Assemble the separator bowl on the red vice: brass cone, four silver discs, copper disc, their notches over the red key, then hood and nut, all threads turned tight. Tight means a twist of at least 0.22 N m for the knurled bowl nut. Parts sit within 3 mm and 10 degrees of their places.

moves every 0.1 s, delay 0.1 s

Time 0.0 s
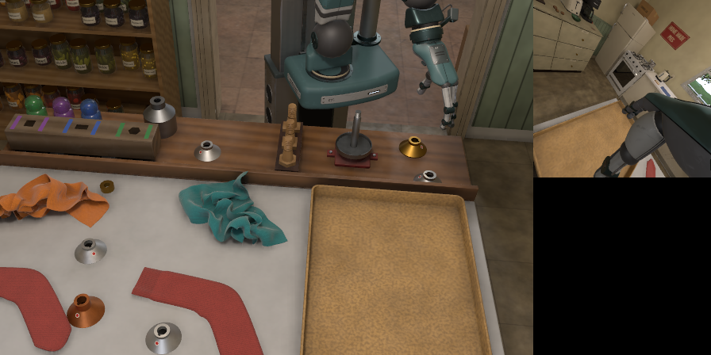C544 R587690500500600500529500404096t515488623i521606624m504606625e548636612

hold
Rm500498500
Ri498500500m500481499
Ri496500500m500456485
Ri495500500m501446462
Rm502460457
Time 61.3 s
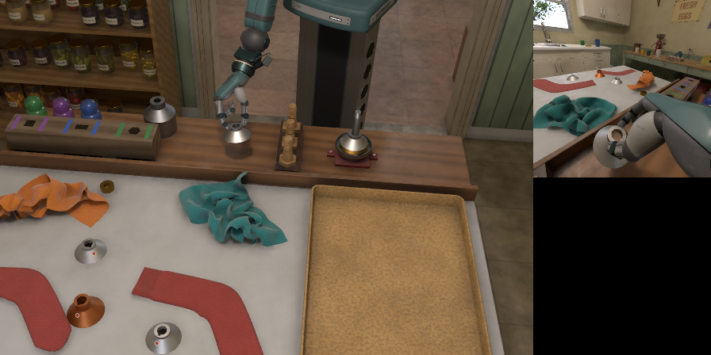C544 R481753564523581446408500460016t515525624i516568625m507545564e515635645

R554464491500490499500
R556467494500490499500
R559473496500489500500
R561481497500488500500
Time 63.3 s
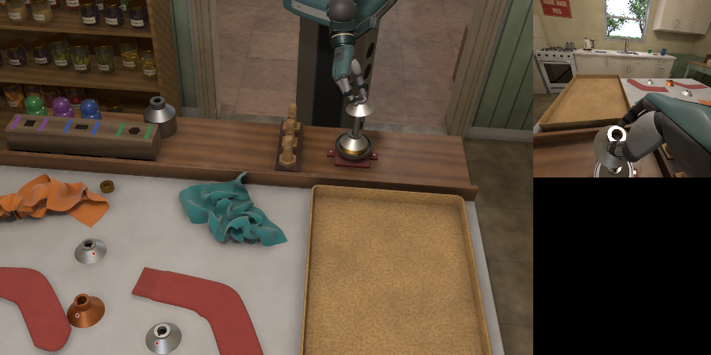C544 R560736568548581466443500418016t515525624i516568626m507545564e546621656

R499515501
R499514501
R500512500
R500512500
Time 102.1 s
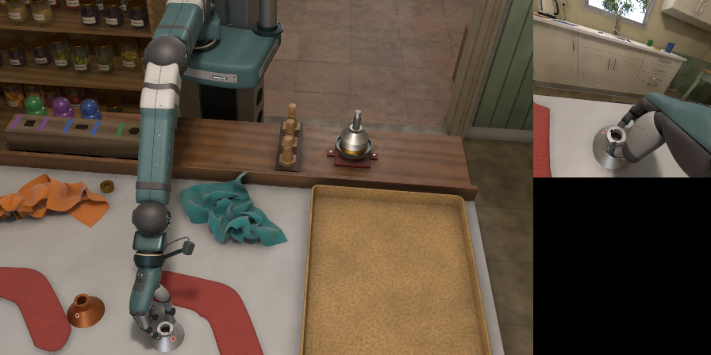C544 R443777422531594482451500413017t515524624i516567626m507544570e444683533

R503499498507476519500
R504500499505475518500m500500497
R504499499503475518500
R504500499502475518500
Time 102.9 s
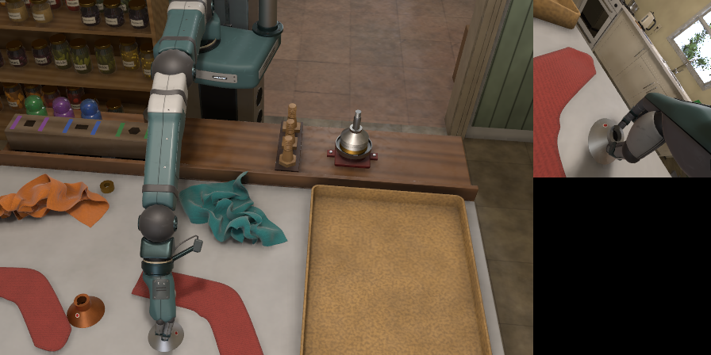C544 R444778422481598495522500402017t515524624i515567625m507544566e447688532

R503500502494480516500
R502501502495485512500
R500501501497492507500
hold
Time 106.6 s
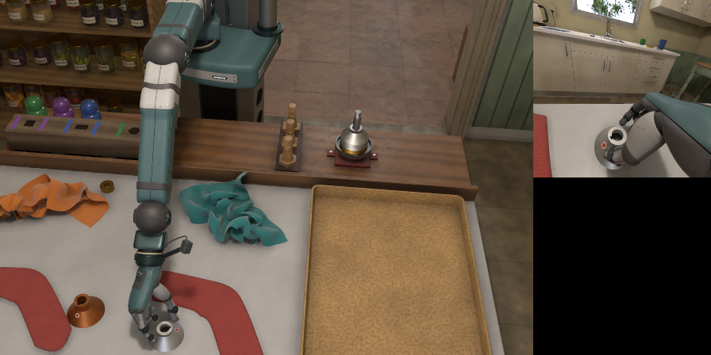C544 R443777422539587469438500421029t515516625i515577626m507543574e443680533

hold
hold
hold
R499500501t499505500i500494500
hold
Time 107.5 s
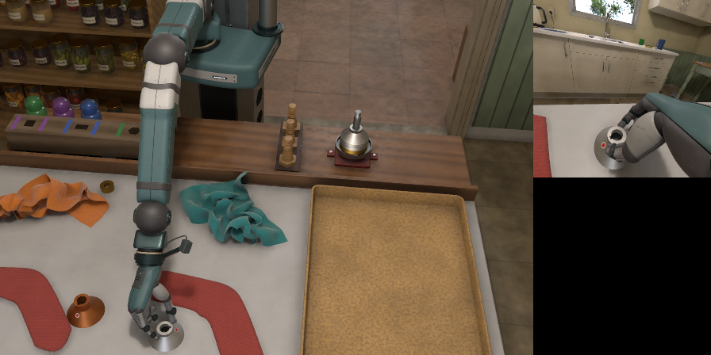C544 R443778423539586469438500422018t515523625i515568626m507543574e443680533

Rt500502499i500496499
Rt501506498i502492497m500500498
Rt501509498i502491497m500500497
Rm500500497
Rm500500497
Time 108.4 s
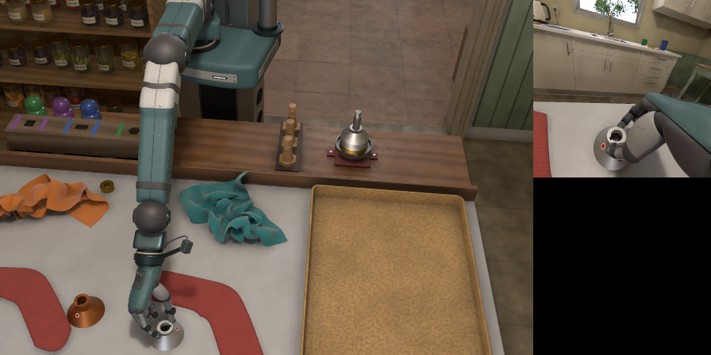C544 R443778423537589473441500419017t515523624i516565625m507544568e443680533

R501496500
R502490501m500500497
R506484502500499500500
R518483506500497500500m500501498
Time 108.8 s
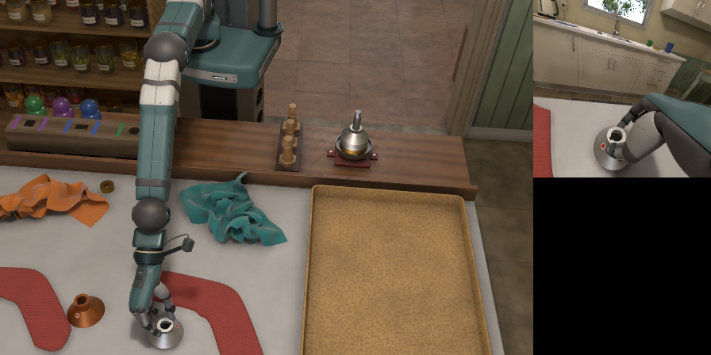C544 R443775423535591476444500417017t515523624i516565625m507544565e444679533

R532484510500495500500
R546487515500493500500
R554489520500492500500
R558489524501491500500
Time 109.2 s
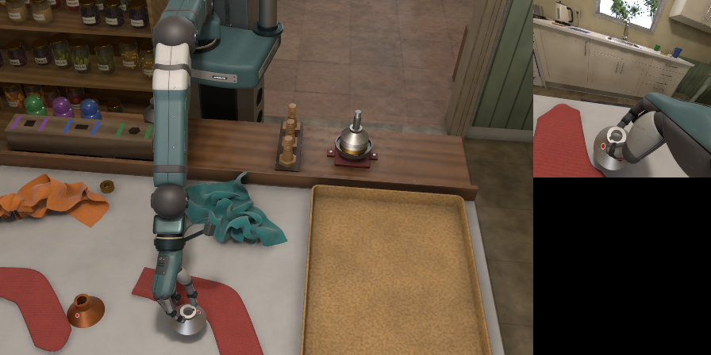C544 R461768429537591480453500412017t515523624i516565625m507545563e451668536

R559488526501491500500
R559488529500491500500
R558489531500490500500
R556489534500490500500
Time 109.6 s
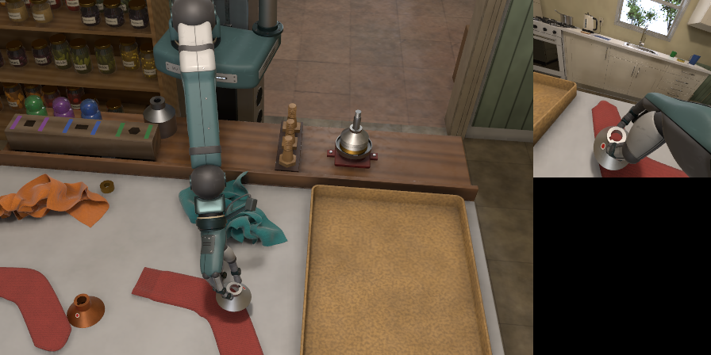C544 R483764439539591484464500407017t515523624i516565625m507545563e459660540

R555488536501490500500
R554488538501490500500
R553488540500490499500
R551488542500490499500
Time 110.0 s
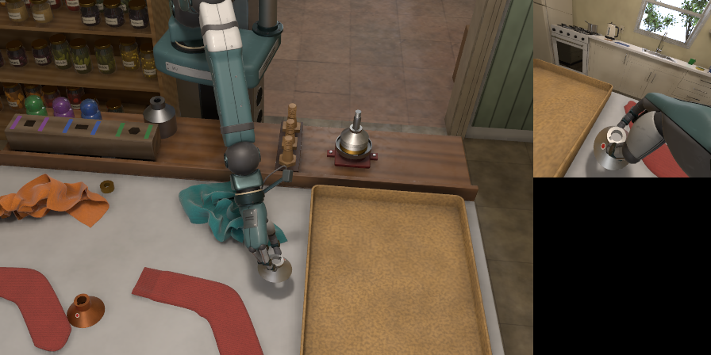C544 R508758457541591491480499402017t515523624i516565625m507545563e471648549

R548488544501490500500
R547487546501490500500
R545487548501490500500
R543487550500489500500
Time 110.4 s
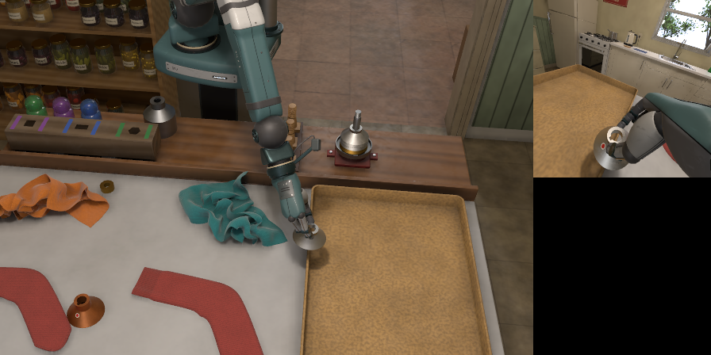C544 R525753474542591497492500400017t515523624i516565625m507545563e477642556

R540487552500489500500
R538487554501489500500t502509498m500500499
R535487556501489500500
R532487557500489500500
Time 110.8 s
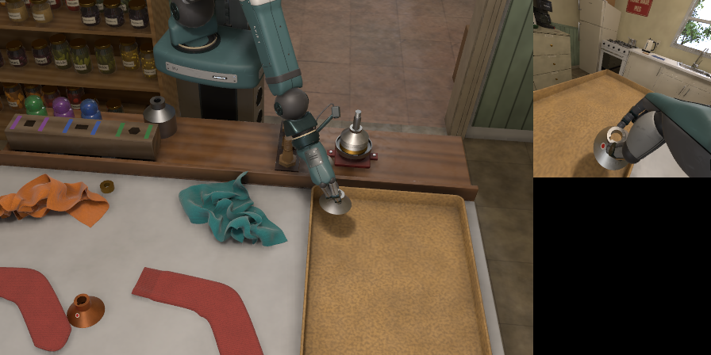C544 R541748496542591503509500400017t516523624i516566625m507545563e482634567

R530486558500489500500
R527486560501489500500
R524486562501488500500
R521485562500488500500
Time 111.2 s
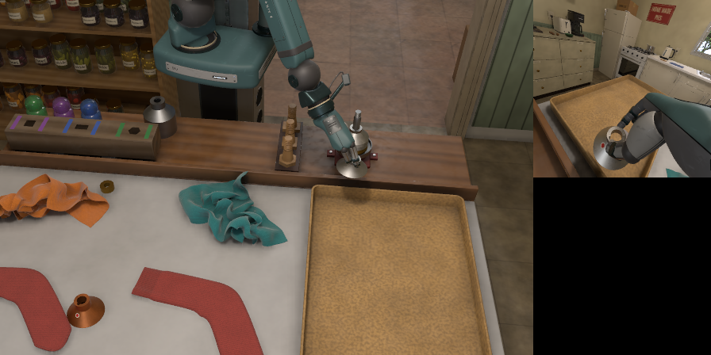C544 R554741524540591511527500404017t516523624i516566625m507545563e484625583

R518485563500488499500
R514485564501488500500
R511486563501488500500
R507487557501489500500
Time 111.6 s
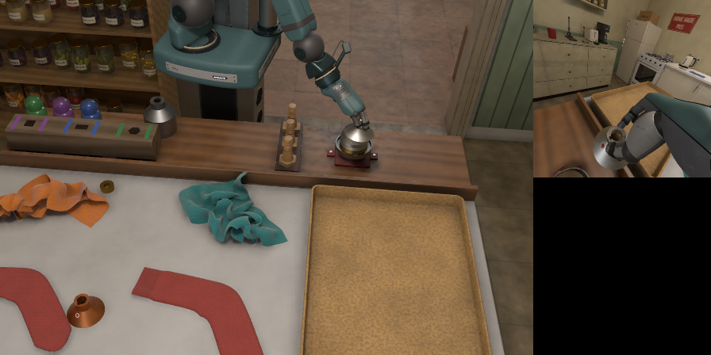C544 R559736547538591517542500409017t516523624i516566625m507545563e482620593

R504489549501490500500
R503496536501493500500
R502503523501496500500
R501504512501498500500
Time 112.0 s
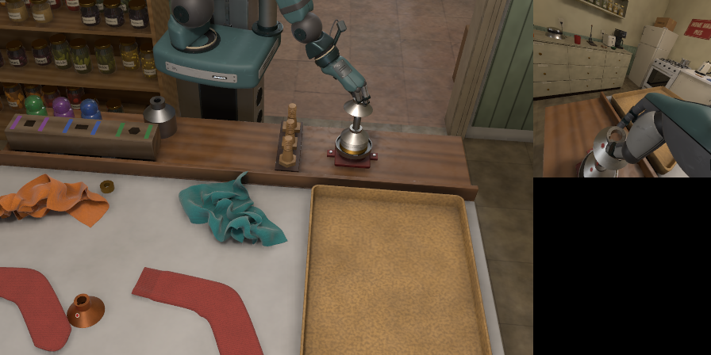C544 R560733565536591522552500415017t516523624i516566625m507545563e477616601

hold
hold
hold
R501508500
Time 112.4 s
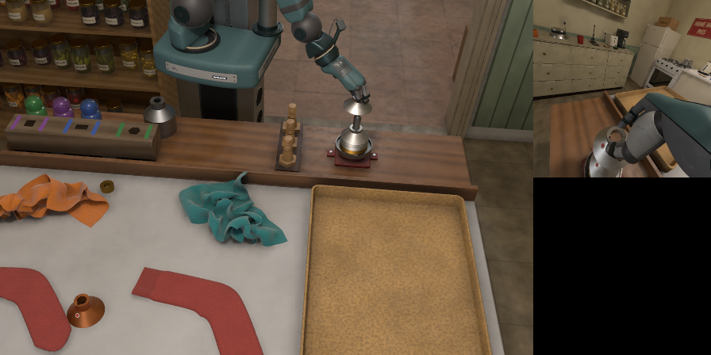C544 R560734567536591523553500415017t516523624i516566625m507545563e478616602

R501515499
R501517499
R500515499
R500513500
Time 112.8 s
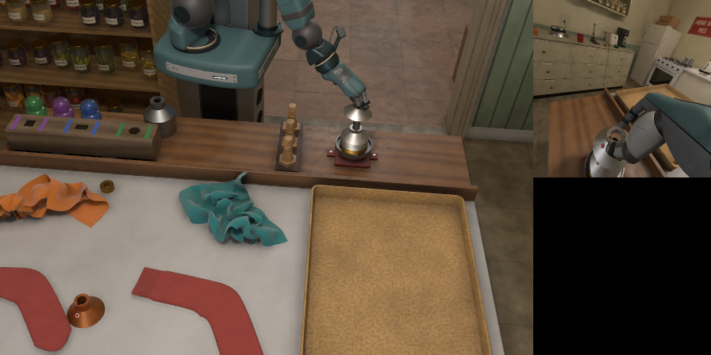C544 R560739566536591523553500415017t516523624i516566625m507545563e482618600

R500512500
R500513500
R500512500
R499512500
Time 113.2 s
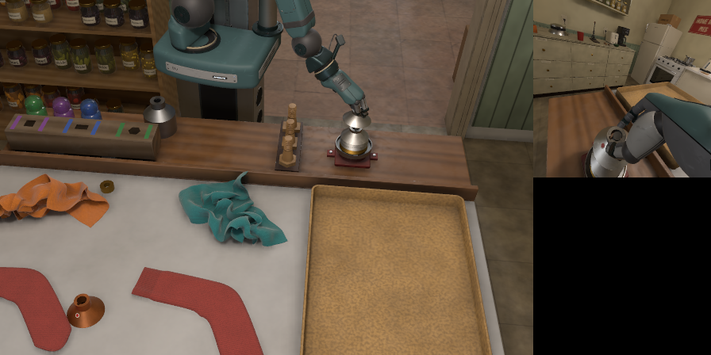C544 R561746566536591523553500415017t516523624i516566625m507545563e488621597

R499511500
R499507500
hold
R500500500
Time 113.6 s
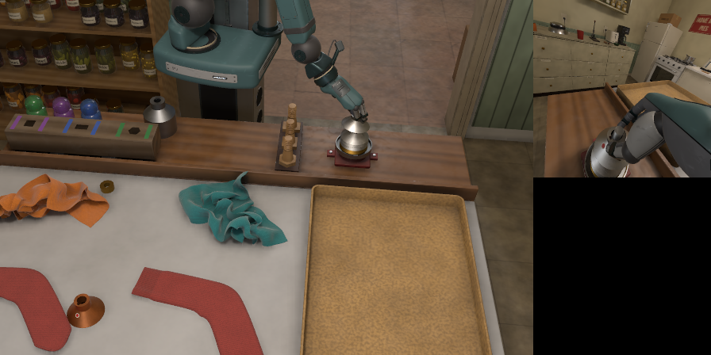C544 R560749566536591523553500415017t516523624i516566625m507545563e490623595

R500500500
R500502500
R500509500
R500516500t500508499
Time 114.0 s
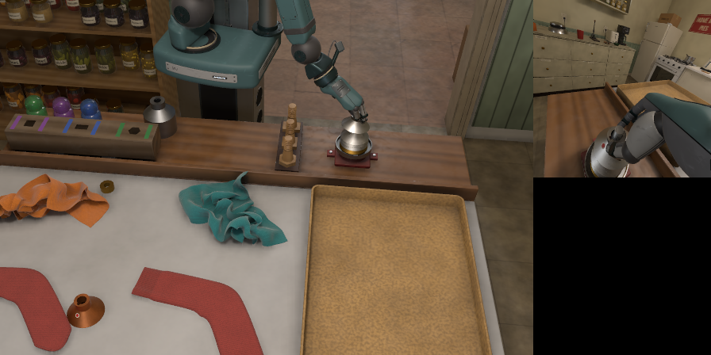C544 R560749566536591523553500415017t516523624i516566625m507545563e490623595

R500518500
R500516500
R500509500
R500503500
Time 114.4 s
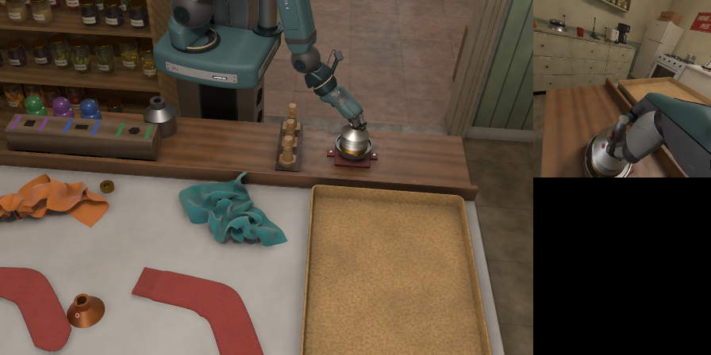C544 R560756566536591523553500415017t515523624i515566625m507545563e496627592

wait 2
Rt500504499i500496499
Rt499500500i500500501
Rt500498500i500502500
Rt500496500i500504500
Rt500490500i500512499m500499503
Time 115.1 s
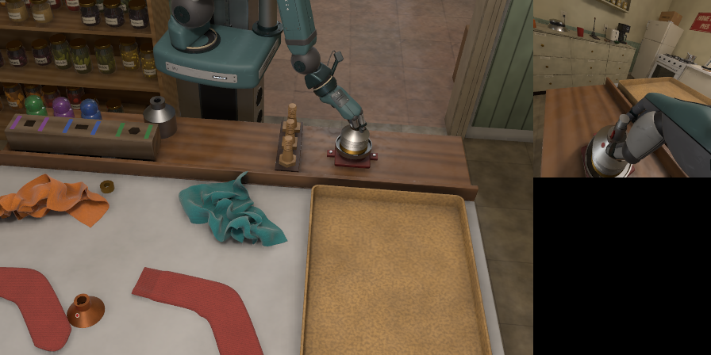C544 R561757566536591523553500415020t515521624i515568626m507545563e496628592

Rt500490500i500513500m500499507
Rt500494500i500509500m499499508
Rm499500506
Rm500500505
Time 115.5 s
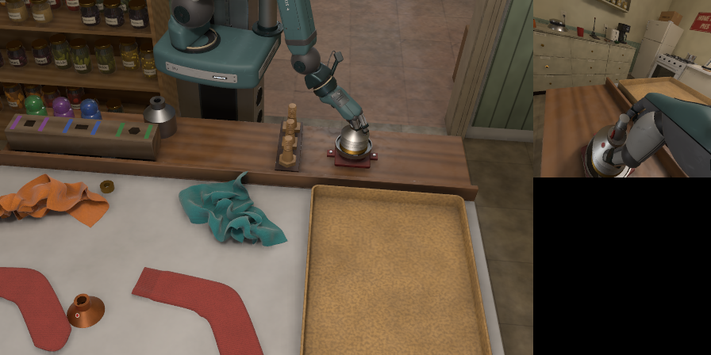C544 R561757566536591523553500415035t515512624i515581626m506543570e496628592

Rm500500503
Rt500501500m500500502
hold
R499491500
R499476500
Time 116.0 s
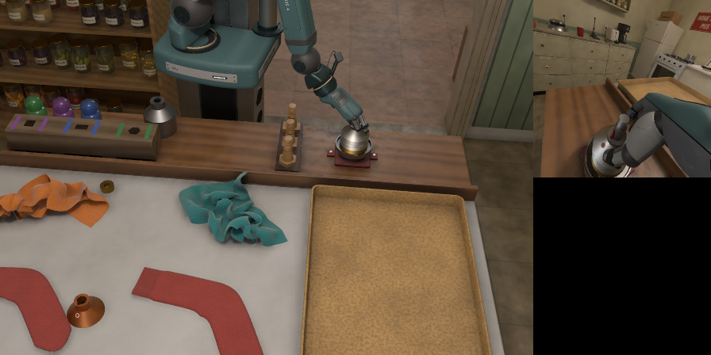C544 R560757566536591523553500415034t515513624i515581626m506543574e495627592

R499463501
R500457501
R500459494500501500500
R499465483500504500500
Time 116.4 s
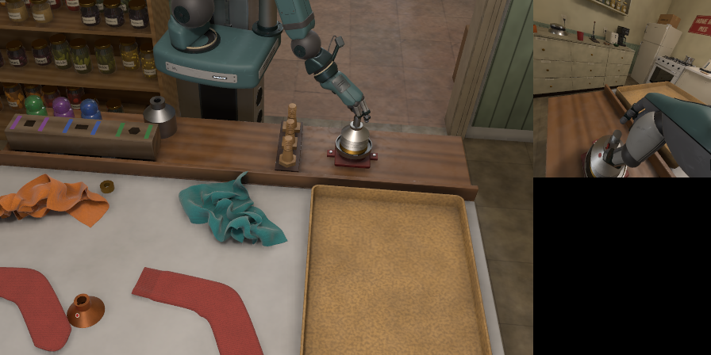C544 R560741566536591523553500415034t515513624i515581626m506543574e482618599

R496479468500508499500
R492496452501512499500
R488507442501514499500
R484510438500514498500
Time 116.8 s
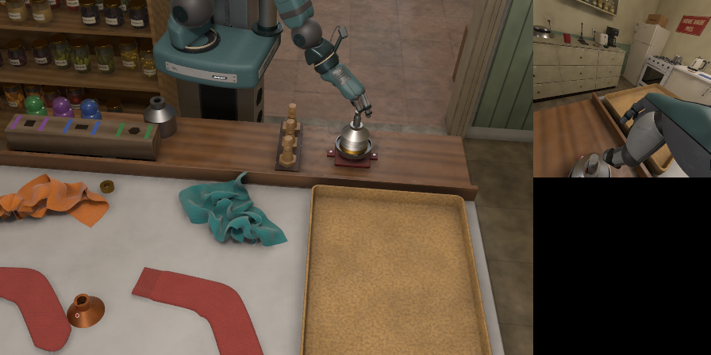C544 R559734554539590519544500410034t515513624i515581626m506543574e479617598

R479510438500514498500
R475510440500514498500
R472510440500514498500
R470510441500514498500
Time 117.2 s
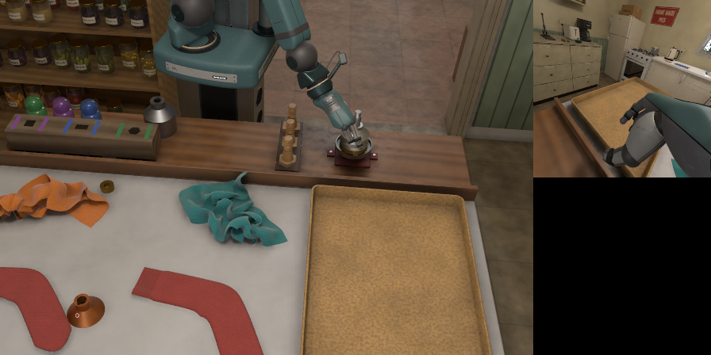C544 R550738525545589510522500402034t515513624i515581626m506543574e481623584

R466509443500514498500
R463509445499514499500
R461510447499513499500
R459510449499513499500
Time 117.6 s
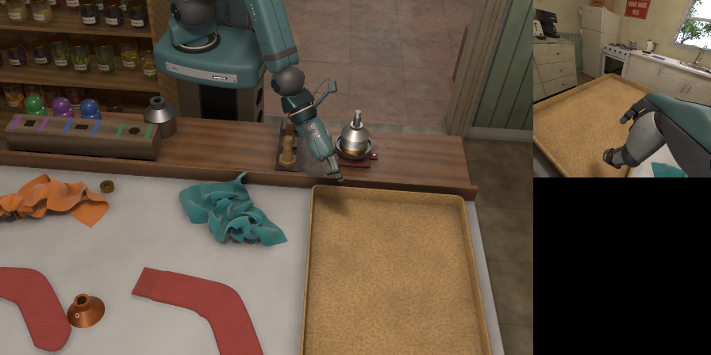C544 R537742502548588501502500400034t515513624i515581626m506543574e478628573

R456509450499514498500
R453509453499513498500
R451509456500513499500
R450509458500513499500
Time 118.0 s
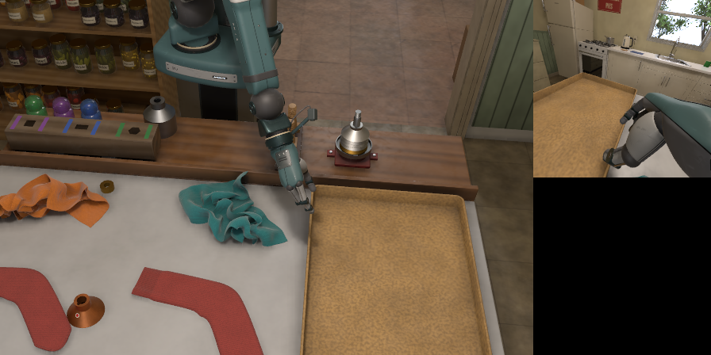C544 R519746482549586491483500402034t515513624i515581626m506543574e472633563

R449508460499512499500
R446508462499512499500
R444509464499512499500
R444508467499512499500
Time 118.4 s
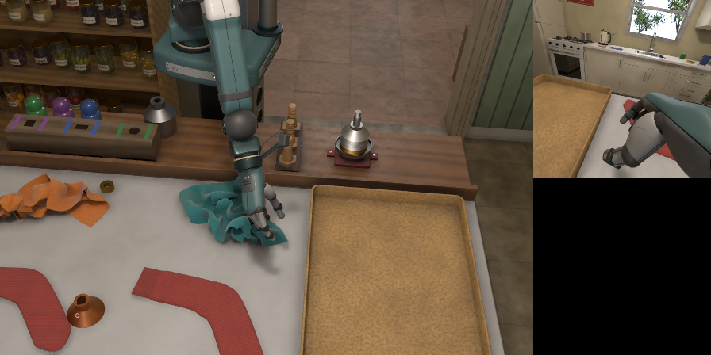C544 R498749465549586482465501406034t515513624i515581626m506543574e465638555

R443508470499512499500
R441508473499512499500
R440508475499512499500
R439507477499512499500
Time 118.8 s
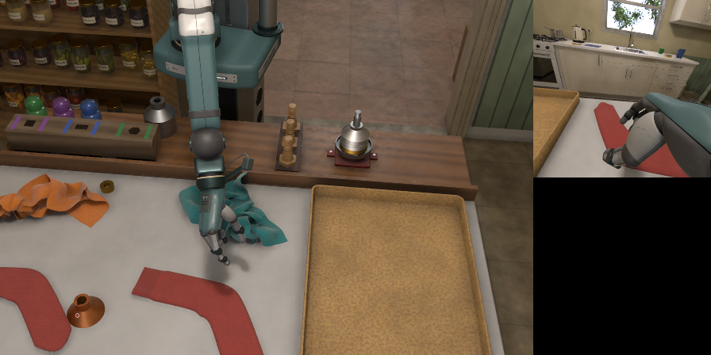C544 R474753452547584473449501414034t515513624i515581626m506543574e455644549

R439507480499511499500
R437508482498511499500
R437508484498511499500
R437507487499511499500
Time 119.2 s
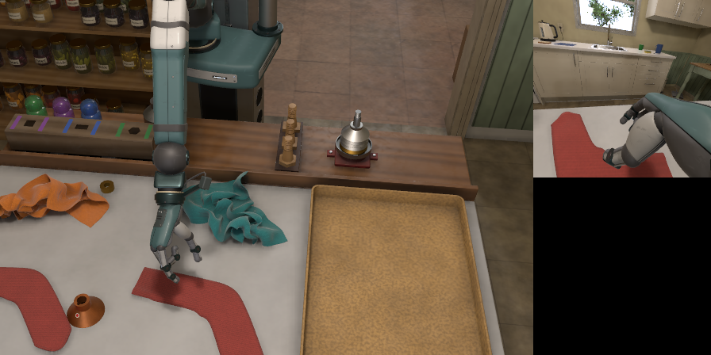C544 R448756443543583464436500423034t515513624i515581626m506543574e444650545

R436507490499511500500
R436507493499510500500
R435508495499511500500
R435507497499511499500
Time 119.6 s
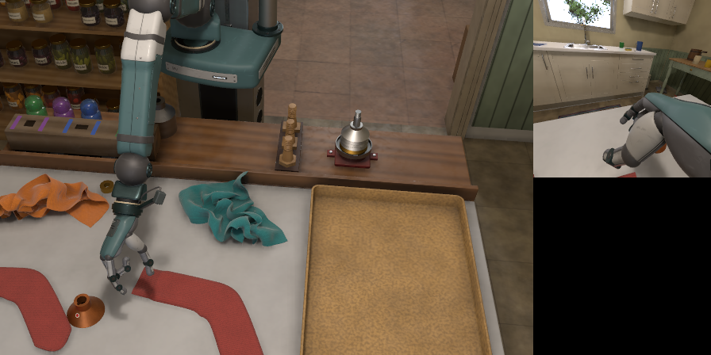C544 R422759439537582457425500434034t515513624i515581626m506543574e433656543

R441509499499510499500
R451515501499508500500
R465519502499505500500
R482520502
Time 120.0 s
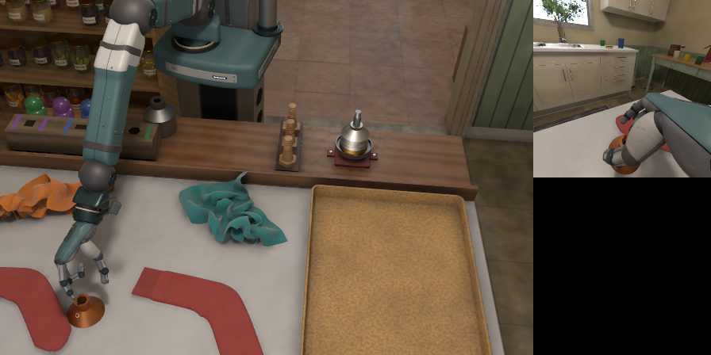C544 R399764438532581452417500445034t515513624i515581626m506543574e424664542

R493515501499501500500
hold
hold
hold
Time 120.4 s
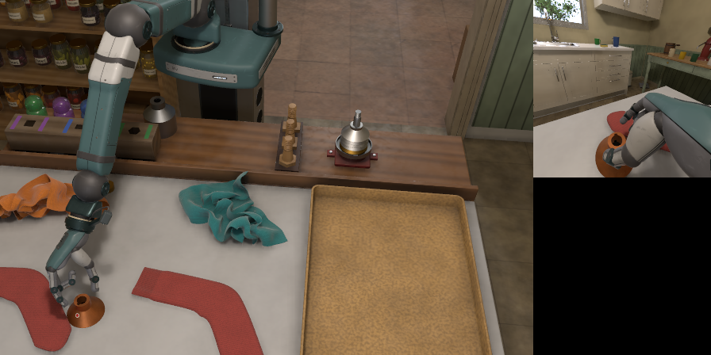C544 R396769438532581451416500446034t515513624i515581626m506543574e423667541

hold
R500505500t500505500i500495500
R500510500
R500512500i500495500
R500510500t500504500i500495500
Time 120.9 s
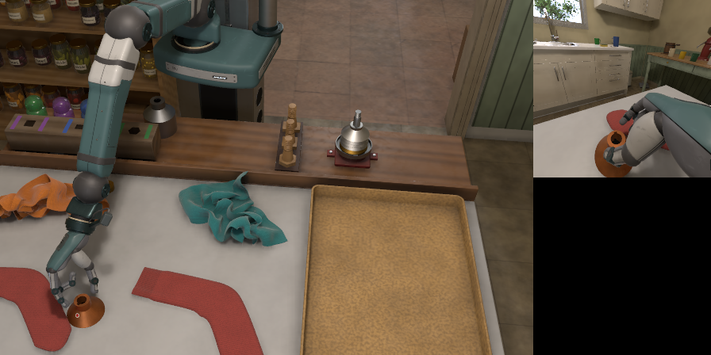C544 R396772438532581451416500446028t515517624i515577626m506543574e423669540

R500506501t500504500i500495500
Rt500504500i500495500
Rt500504500i500494500
Rt500504500i500494500
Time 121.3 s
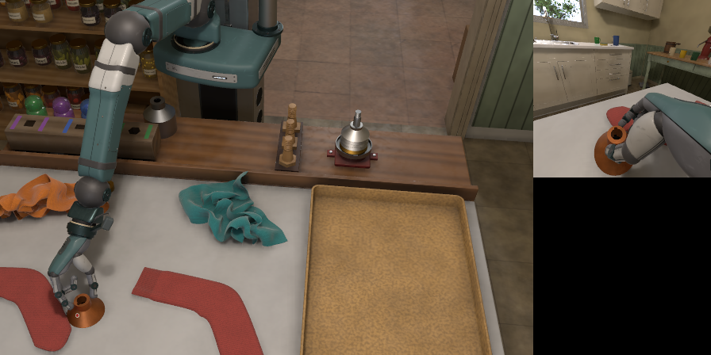C544 R396774439532581451416500446021t515521624i515571626m506543574e423670540

Rt500504500i500494500
Rt500501500i500499500
R500500500t500504499i500495499
R500500500502499501500t500505499i500494498m500500497
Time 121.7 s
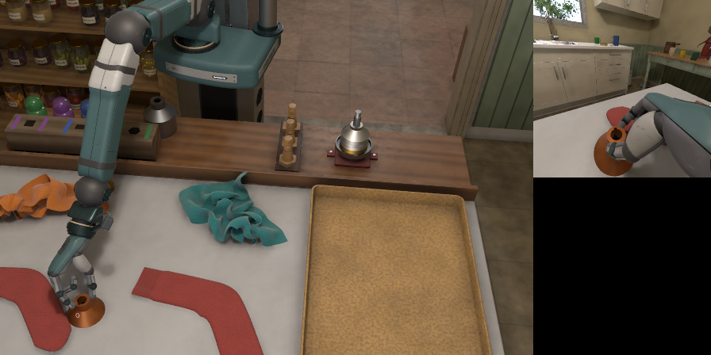C544 R396774439532581451416500446018t515523625i515568626m506543574e423670540

R500499498508493506500t500507499i501493498
R501498496514486511500m500500497
R502498496516481514500t500506499m500500497
R502498497515478515500m500500497
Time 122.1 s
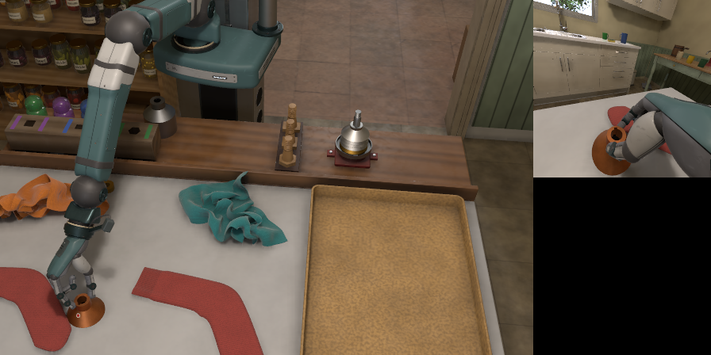C544 R396774438528590467424500435017t515523625i516567625m506543571e423671540

R502498497514477516500
R502499497512476516500m500500497
R503499497510475516500
R503499498508475517500
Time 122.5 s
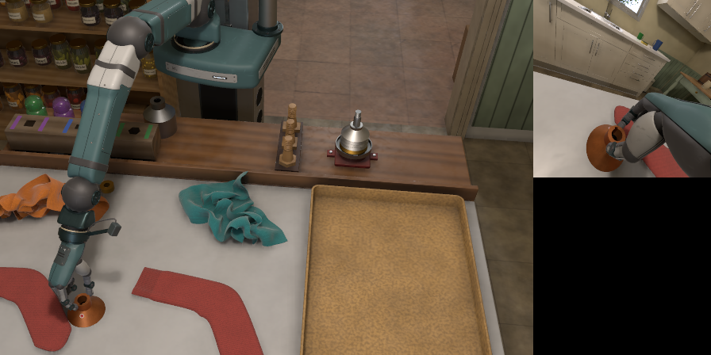C544 R396774438513599493451500413017t515523625i516567625m506544567e424674538

R504500499506475517500
R504500499504475517500
R504500500503475518500
R504500501501475519500
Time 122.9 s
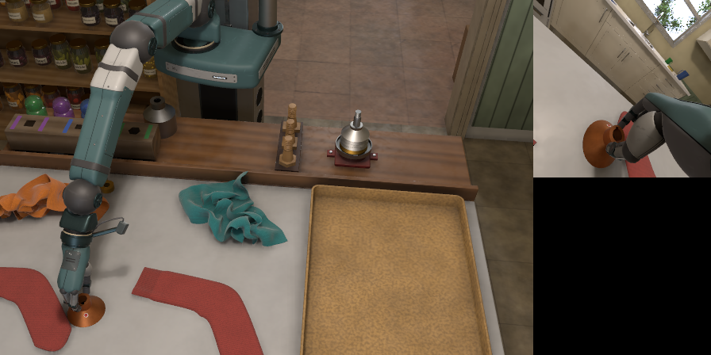C544 R397774438488599502486500401017t515523625i516567625m506544566e426675538

R504501501499476520500
R504501502498477520500
R503501502497481517500
R502501502497486514500
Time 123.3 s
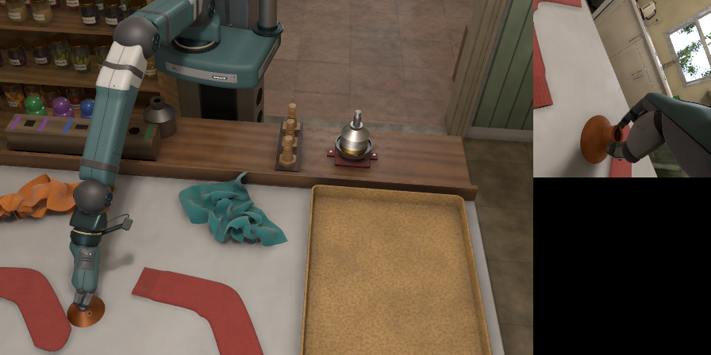C544 R397774438461592491521500402017t515523625i516567625m506544566e428671538

R501501501498493508500
hold
R500500500500500500500
hold
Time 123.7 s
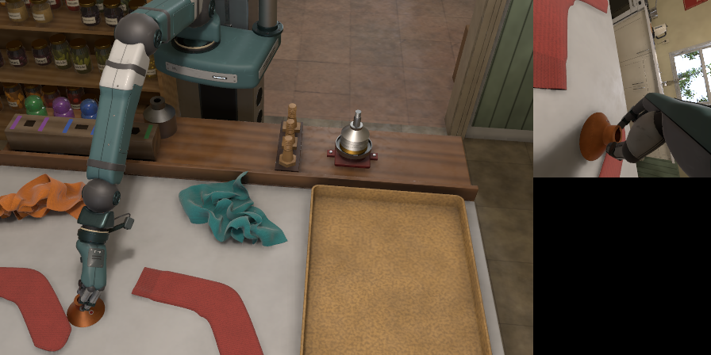C544 R398774438453587485530500405017t515523625i516566625m506544566e428671538

Rt500505499i500496499
Rt500502500i500499500
Rt500499500i500501500
Rt500497500i500503500
Rt500495500i500505500
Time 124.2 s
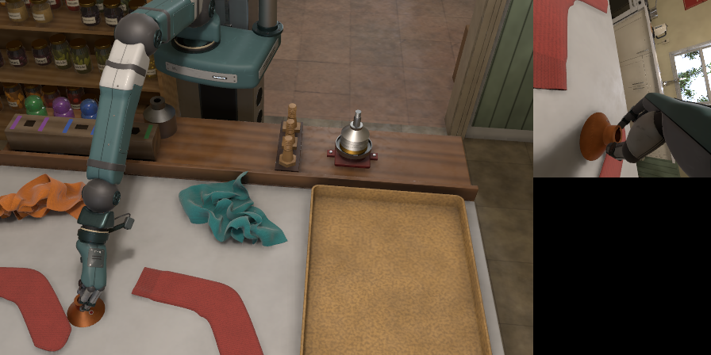C544 R398774438453587485530500405019t515522625i515568625m506544566e428671538

Rt500492500i500509500m500500504
Rt500496500m500500506
Rm500500506
Rm500500504
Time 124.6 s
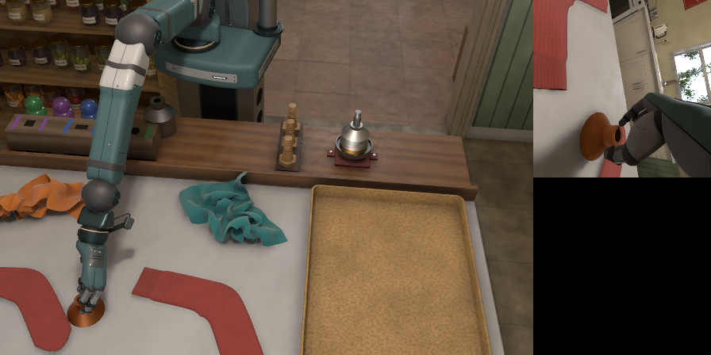C544 R398774438453587485530500405029t515516625i515577625m506543571e428671538

hold
hold
Rm500500501
R499499500500501499500
R498499499502508492500
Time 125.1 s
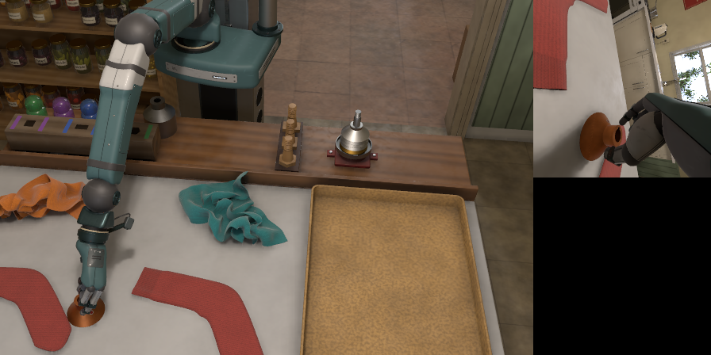C544 R398774438454587485530500405029t515516625i515577625m506543574e428671538

R497499498504516484500
R496499498504522479500
R496499498502525478500
R497498499499527479500
